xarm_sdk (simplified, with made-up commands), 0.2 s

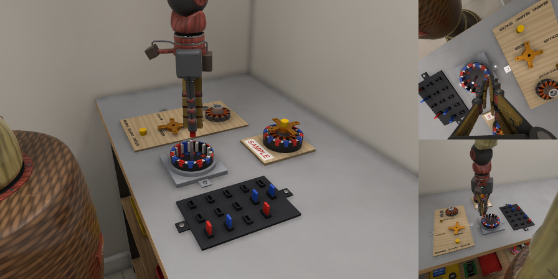R 407 232 93, 0 -2 -100, 19 98 -2, 4. Camera 335 -479 471, 13 85 -51, 99 -16 -1
arm.set_servo_cartesian([406.8, 231.8, 92.9, -178.6, 0.2, 169.1])
arm.set_gripper_position(25)

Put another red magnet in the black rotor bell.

arm.set_servo_cartesian([406.7, 234.2, 79.9, -179.0, -0.2, 169.9])
arm.set_gripper_position(0)
